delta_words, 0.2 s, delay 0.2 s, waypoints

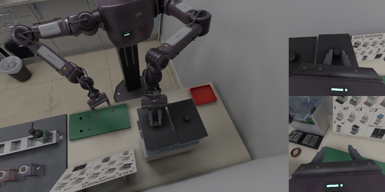R -247 880 347, 42 66 -63, -83 0 -55, 74. L 35 685 229, 8 65 -76, -100 2 -8, 27. Base. Camera 1068, -2 88 47, 100 2 0

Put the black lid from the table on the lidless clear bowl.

R right 0 L left 2 down 8 near 4 tipaway 0 close 13 B500501500
